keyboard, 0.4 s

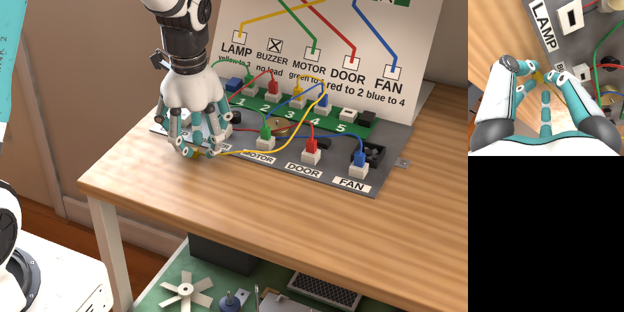R -94 737 975, 2 100 -1, 96 -2 -27, 47, tips 0 -33 147, 6 -2 145, 15 21 147, -21 29 146, -25 -8 147. Base. Camera 1583, -3 62 78, 100 4 0

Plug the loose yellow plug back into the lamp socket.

> a2 f4 s5
